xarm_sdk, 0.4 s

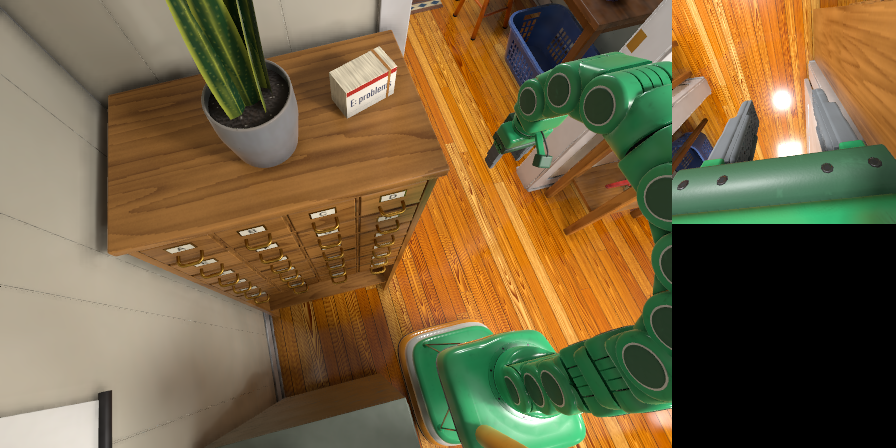R 561 -34 1168, 2 -1 -100, -4 100 -1, 57. Camera 221 417 1896, 36 -3 -93, -23 -97 -6
arm.set_servo_cartesian([560.8, -33.5, 1167.7, -179.6, 1.1, -177.7])
arm.set_gripper_position(517)

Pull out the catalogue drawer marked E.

arm.set_servo_cartesian([504.0, 43.6, 1165.2, -176.3, 6.5, -166.3])
arm.set_gripper_position(218)
